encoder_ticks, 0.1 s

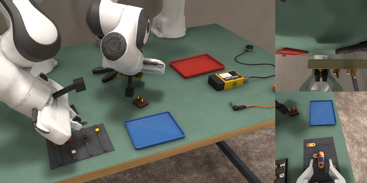R joints -52 32 44 133 47 29 50, 580 -360 83, 19 64 -74, 96 -28 1, 11. L joints 41 55 12 73 -6 102 7, 417 -68 78, -52 56 -65, -73 -68 -1, 5. Camera 1119 -487 529, -72 42 -56, 52 85 -2
1458,2407,2544,3556,2584,2379,2616,11,2514,2678,2187,2882,1978,3209,2131,5

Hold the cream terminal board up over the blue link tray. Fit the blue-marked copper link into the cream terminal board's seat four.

1388,2331,2597,3632,2675,2375,2581,7,2467,2693,2179,2829,2078,3232,2223,0
